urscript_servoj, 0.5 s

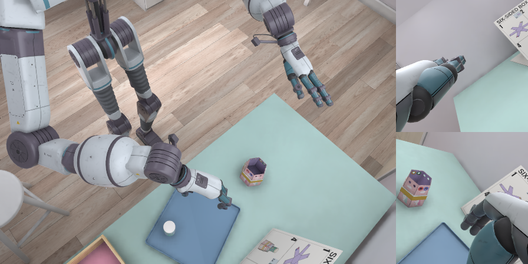R joints 37 31 -29 105 40 -75 -1, 686 -147 952, 5 -4 -100, 82 57 2, 94, tips 21 1 154, 30 115 155, 6 116 155. L joints 17 54 -14 122 31 -55 32, 638 330 1027, 34 -5 -94, -93 13 -34, 35, tips 72 -128 92, 38 -177 119, 6 -190 126. Torso joints 562. Base. Camera 853 -400 1932, -31 35 -88, 68 73 6
servoj([0.6495, 0.5382, -0.5002, 1.8332, 0.6954, -1.3156, -0.0205]) # right
rq_move(53) # right
set_thumb([0.021, 0.001, 0.154]) # right
set_index([0.030, 0.115, 0.155]) # right
set_middle([0.006, 0.116, 0.155]) # right
servoj([0.2976, 0.9428, -0.2358, 2.1273, 0.5339, -0.9640, 0.5499]) # left
rq_move(179) # left
set_thumb([0.072, -0.128, 0.092]) # left
set_index([0.038, -0.177, 0.119]) # left
set_middle([0.006, -0.190, 0.126]) # left
set_torso([0.562])
set_base([0.000, 0.000, 0.0000])

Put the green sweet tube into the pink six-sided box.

servoj([0.5320, 0.6057, -0.3693, 1.8890, 0.5674, -1.3414, 0.2388]) # right
rq_move(69) # right
set_thumb([0.021, 0.004, 0.154]) # right
set_index([0.030, 0.112, 0.155]) # right
set_middle([0.006, 0.113, 0.155]) # right
servoj([0.2991, 0.9421, -0.2370, 2.1262, 0.5349, -0.9670, 0.5498]) # left
rq_move(180) # left
